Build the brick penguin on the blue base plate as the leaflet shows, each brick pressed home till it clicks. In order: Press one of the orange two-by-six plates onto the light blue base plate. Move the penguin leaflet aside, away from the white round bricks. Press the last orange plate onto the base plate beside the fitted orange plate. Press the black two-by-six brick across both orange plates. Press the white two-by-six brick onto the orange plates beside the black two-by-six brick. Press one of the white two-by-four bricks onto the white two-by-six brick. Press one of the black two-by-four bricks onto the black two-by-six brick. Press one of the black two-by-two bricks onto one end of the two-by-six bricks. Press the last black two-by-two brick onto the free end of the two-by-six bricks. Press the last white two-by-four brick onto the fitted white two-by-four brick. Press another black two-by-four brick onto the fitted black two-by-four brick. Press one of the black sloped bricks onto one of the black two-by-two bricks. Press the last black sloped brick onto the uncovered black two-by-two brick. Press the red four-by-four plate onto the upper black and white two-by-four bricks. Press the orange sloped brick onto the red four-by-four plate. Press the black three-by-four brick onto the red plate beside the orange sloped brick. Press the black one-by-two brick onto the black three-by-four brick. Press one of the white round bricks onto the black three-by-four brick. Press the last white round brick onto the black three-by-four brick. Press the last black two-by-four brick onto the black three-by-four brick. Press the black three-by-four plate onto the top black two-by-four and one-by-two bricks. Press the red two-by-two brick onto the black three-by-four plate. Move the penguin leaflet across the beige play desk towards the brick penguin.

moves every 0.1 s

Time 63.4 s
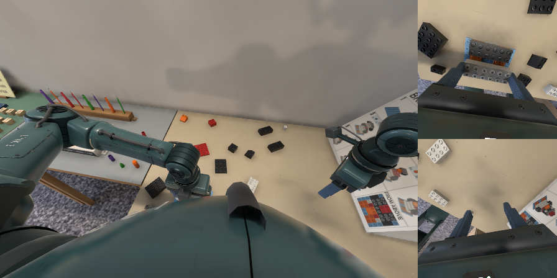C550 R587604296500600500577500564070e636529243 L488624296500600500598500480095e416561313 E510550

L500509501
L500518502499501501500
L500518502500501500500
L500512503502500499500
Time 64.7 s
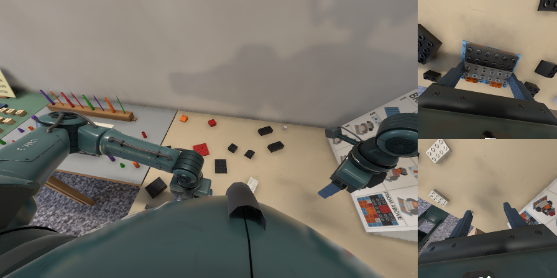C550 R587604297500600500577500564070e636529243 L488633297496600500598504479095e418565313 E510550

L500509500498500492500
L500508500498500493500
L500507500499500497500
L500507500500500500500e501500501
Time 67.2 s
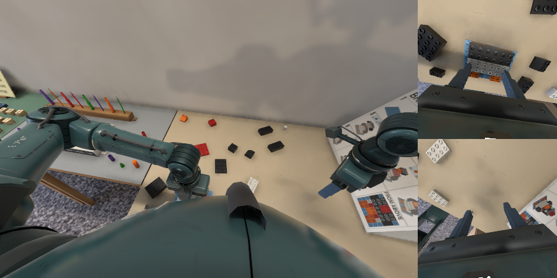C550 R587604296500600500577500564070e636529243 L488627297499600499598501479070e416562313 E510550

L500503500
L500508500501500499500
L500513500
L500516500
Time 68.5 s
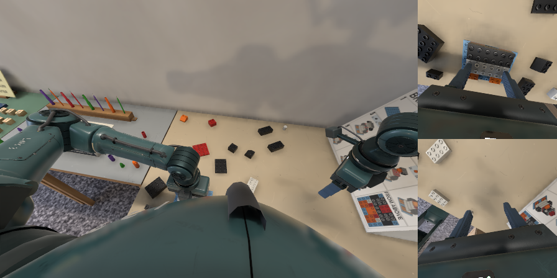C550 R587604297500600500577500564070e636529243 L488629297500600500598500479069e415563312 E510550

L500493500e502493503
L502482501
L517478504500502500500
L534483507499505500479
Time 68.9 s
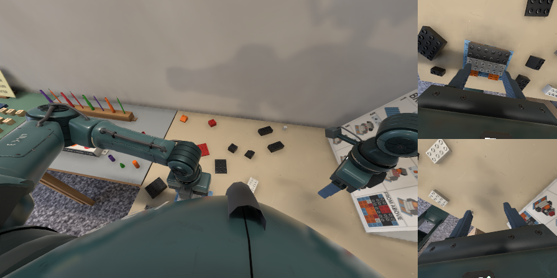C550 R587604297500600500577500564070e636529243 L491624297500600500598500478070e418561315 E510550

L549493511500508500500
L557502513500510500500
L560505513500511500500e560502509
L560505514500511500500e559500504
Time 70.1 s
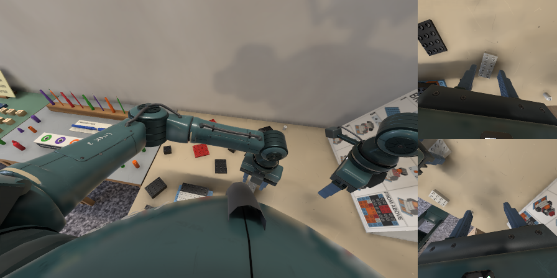C550 R587604296500600500577500564070e636529243 L541629309500600500588500452049e467563317 E510550

L500506501500503500500
L500512501500506500500
L500516501
L500516500
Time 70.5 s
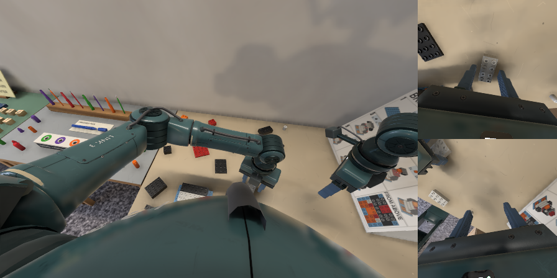C550 R587604296500600500577500564070e636529243 L541634310500600500585500447049e468565316 E510550

L500512500
L500507500
hold
hold
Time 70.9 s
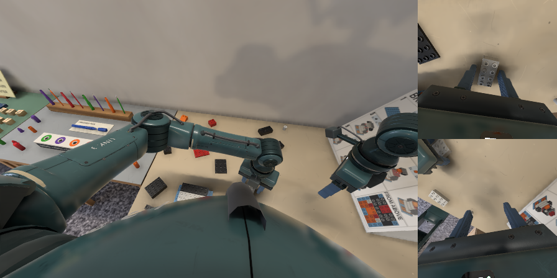C550 R587604296500600500577500564070e636529243 L541637310500600500585500447049e468567315 E510550

L500500500500500500460
L500500500500500500460
L500500500500500500460
L500500500500500500466
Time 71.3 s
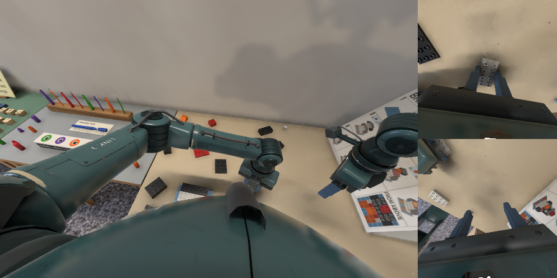C550 R587604296500600500577500564070e636529243 L541637310500600500585500447031e468567315 E510550

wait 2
L500499500
L500495500
L500490500
L500484500
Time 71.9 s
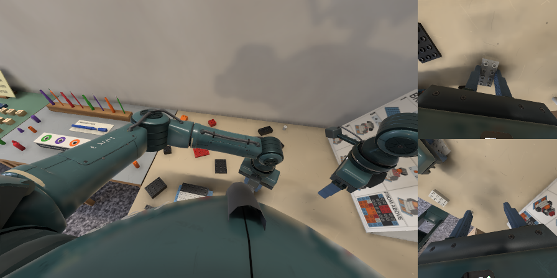C550 R587604296500600500577500564070e636529243 L541634310500600500585500447031e468566315 E510550

L500480500
L500486500
hold
L500500500
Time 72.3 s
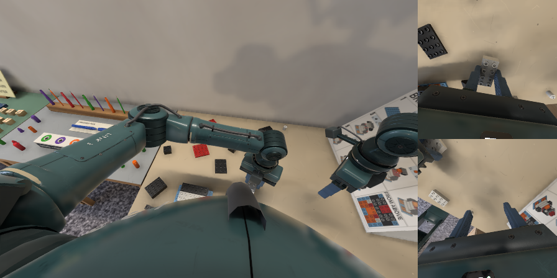C550 R587604296500600500577500564070e636529243 L541629310500600500585500447031e467563316 E510550

hold
L498499500500501500500
L487494497500506500500
L473489494500513500500
L460488491500523500500e464487512
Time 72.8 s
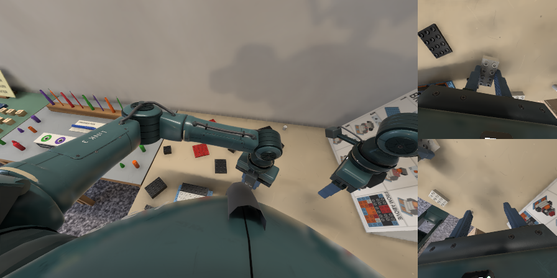C550 R587604296500600500577500564070e636529243 L535627308500600500580500440031e462562318 E510550

L453491489500532500500e458485511
L452493488499536501500
L453495489499538501500
L454495490500539501500
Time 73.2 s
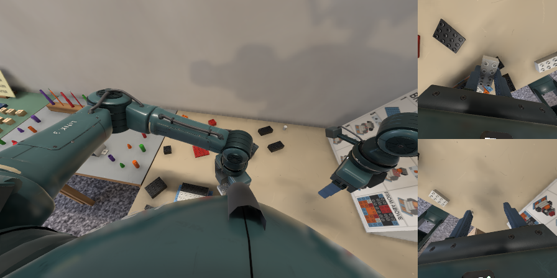C550 R587604296500600500577500564070e636529243 L515623304500600500541500409031e444556322 E510550

L453495490500539500500
L451496489500536500500e458483496
L452499488499531501500
L461504491500521501500
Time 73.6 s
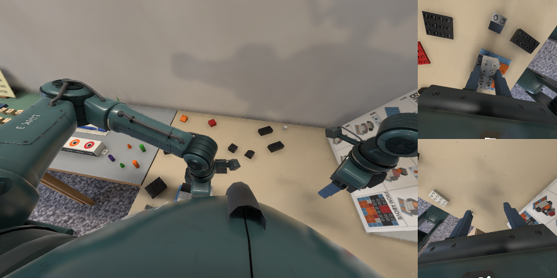C550 R587604296500600500577500564070e636529243 L495621299500600500489500401031e426550320 E510550

L473509494500511501500
L486509497500505500500
L496506499
L500503500
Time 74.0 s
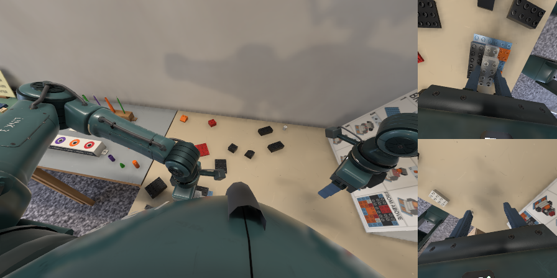C550 R587604296500600500577500564070e636529243 L488624297500600500479500402031e419550318 E510550

hold
hold
hold
L500503500500500501500
L501507499501500501500
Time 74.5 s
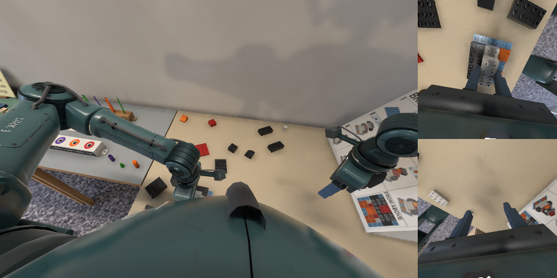C550 R587604296500600500577500564070e636529243 L488625297500600500479500402031e419551318 E510550

L500508499
L500506500
hold
hold
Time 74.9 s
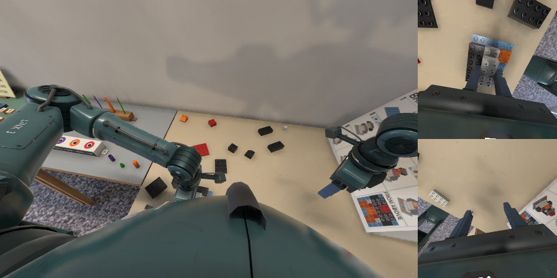C550 R587604296500600500577500564070e636529243 L488627297499600501479501402031e420552318 E510550

L500505500499500500500
L500508500
L500510500499500500500
L500511500
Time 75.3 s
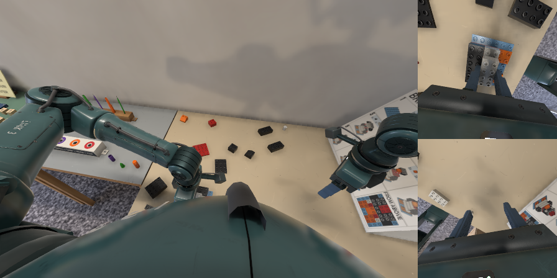C550 R587604297500600500577500564070e636529243 L488628297499600500479500402031e420553318 E510550

L500509500
hold
L500506500
L500503500
L500502500
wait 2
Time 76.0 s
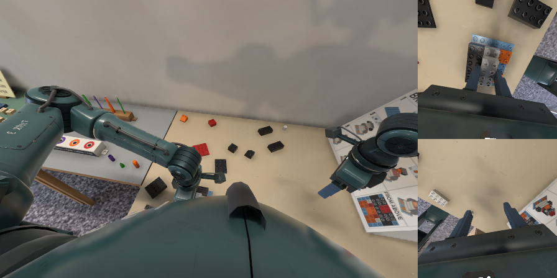C550 R587604296500600500577500564070e636529243 L488628297499600500479500402031e420553318 E510550

L500501500499500500510
L500500500499500500508
hold
hold
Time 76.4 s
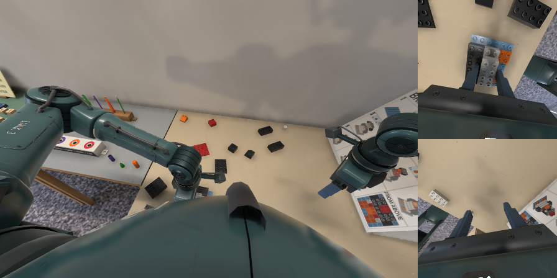C550 R587604296500600500577500564070e636529243 L488628296499600499479499402039e420553318 E510550

hold
hold
L500488500
L502478499
L511480493500502500500
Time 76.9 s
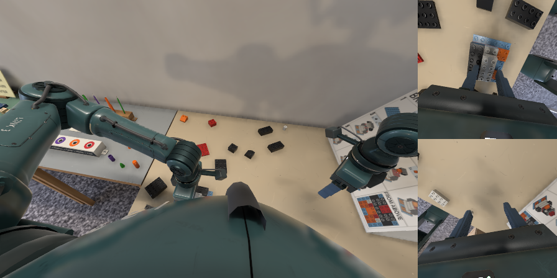C550 R587604296500600500577500564070e636529243 L488624296499600499479499402039e419550318 E510550

L523490485500504500540
L534500478501506500540e546507511
L541506473501507499539e554511509
L543510471500507499500
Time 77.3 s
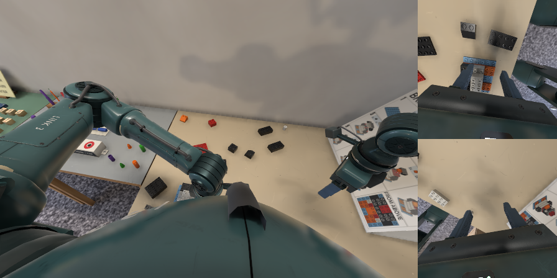C550 R587604296500600500577500564070e636529243 L503623287500600500470500405065e436553322 E510550

L540513473500507500500
L531515480500505500500
L519515487500503500500
L509510494
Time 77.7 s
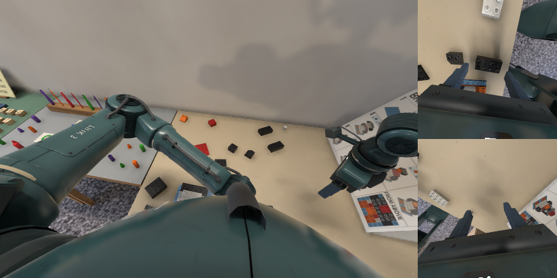C550 R587604296500600500577500564070e636529243 L515629279499600500464500407081e454559321 E510550

hold
hold
hold
L499506500500498499500
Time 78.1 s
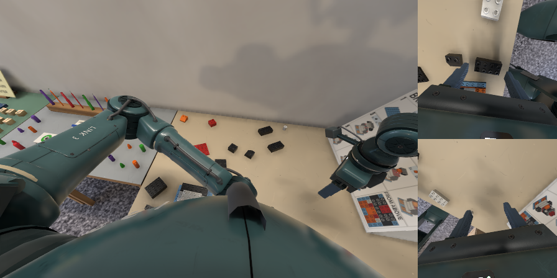C550 R587604296500600500577500564070e636529243 L515629279500600500464500407081e455560320 E510550

L499511500500497500500
L499514499500498500500
L500514500500499500500
L500511500
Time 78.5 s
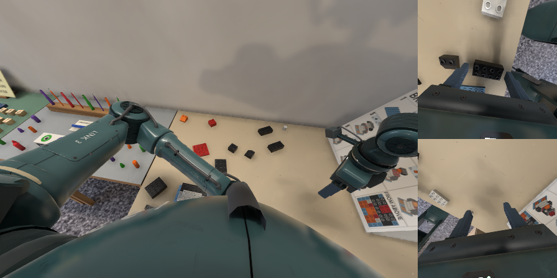C550 R587604296500600500577500564070e636529243 L515635279500600500467500406081e454563319 E510550

L499507500
L500503500
hold
hold
L500500500500500500460
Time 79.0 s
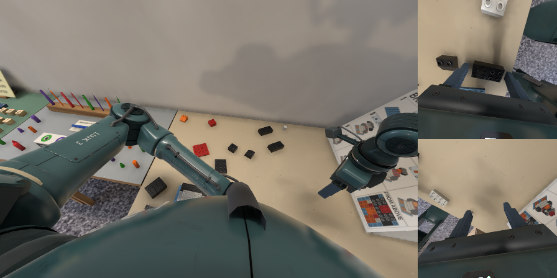C550 R587604296500600500577500564070e636529243 L515636279500600500467500406081e454564319 E510550

L500500500500500500460
L500500500500500500460
L500500500500500500460
L500500500500500500460
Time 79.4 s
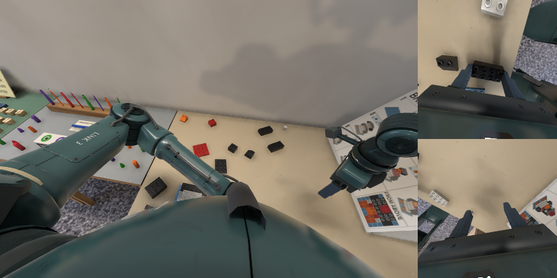C550 R587604296500600500577500564070e636529243 L515636279500600500467500406063e454564319 E510550

L500500500500500500490
L500499500500500500490
L500495500500500500490
L500490500
L500484500
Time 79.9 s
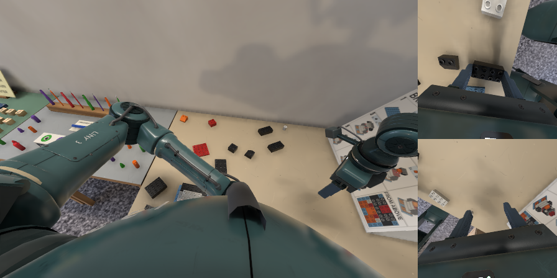C550 R587604296500600500577500564070e636529243 L515634279500600500467500406063e454563319 E510550

L500480500
L500486500
hold
hold
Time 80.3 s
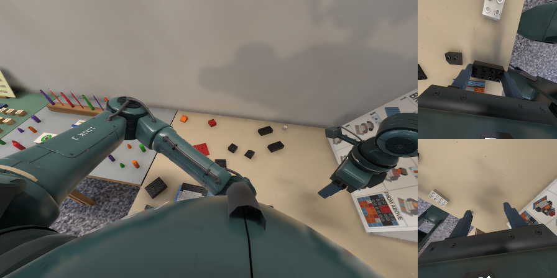C550 R587604296500600500577500564070e636529243 L514629279500600500467500406063e454561320 E510550

L500500500
L499497501500498500500
L494485507500488500500
L488473513500475501500
L483472517500464501500
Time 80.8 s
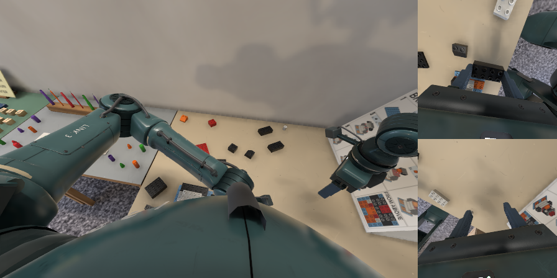C550 R587604296500600500577500564070e636529243 L512623282499600500484500401063e450559321 E510550

L480478520500458501500e470492502
L480486521500456500500e467495500
L479491522500456500500
L478496522500456500500
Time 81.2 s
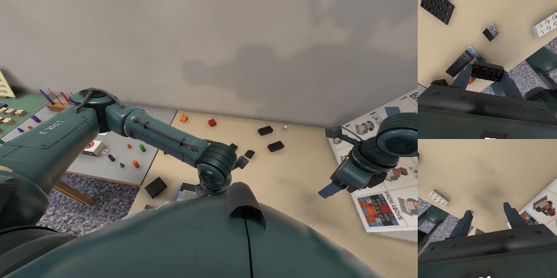C550 R587604296500600500577500564070e636529243 L505616289499600500538500408063e436556321 E510550

L477498522500456501500
L476499524500455501500
L476500525500457500500
L479507522501465500500
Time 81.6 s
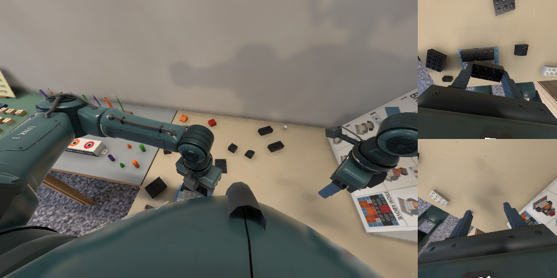C550 R587604296500600500577500564070e636529243 L494615300499600498590500457063e421558317 E510550

L484514516501476500500
L492514508500488500500
L498508503500496500500
Le501498501
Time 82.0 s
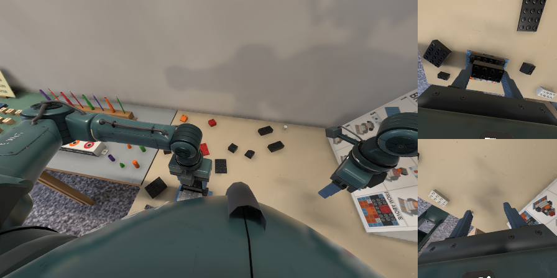C550 R587604296500600500577500564070e636529243 L489620305500600499598500478063e416560314 E510550

L500501500
L500500500
hold
L500501500
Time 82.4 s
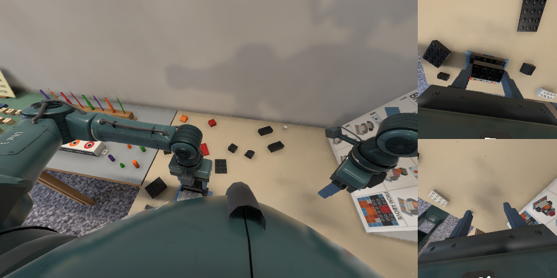C550 R587604296500600500577500564070e636529243 L489620305500600499598500478063e416559314 E510550

L500509501
L500516501501500499500
L499516499500500500500
L499512499
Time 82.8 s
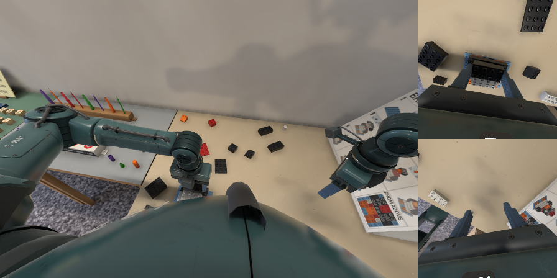C550 R587604296500600500577500564070e636529243 L489626305500600499598500478063e416562313 E510550

L500509499
L500506500
hold
hold
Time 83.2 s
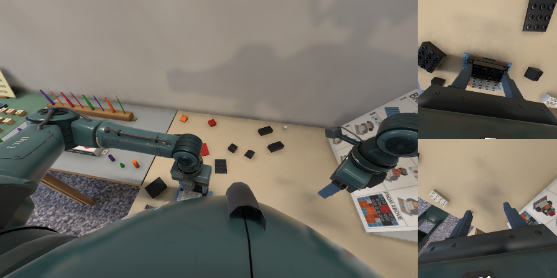C550 R587604297500600500577500564070e636529243 L489627305500600499598500478063e416563313 E510550

L500504500501500502500
L500507501501501503500
L500508501501501503500
L500509500
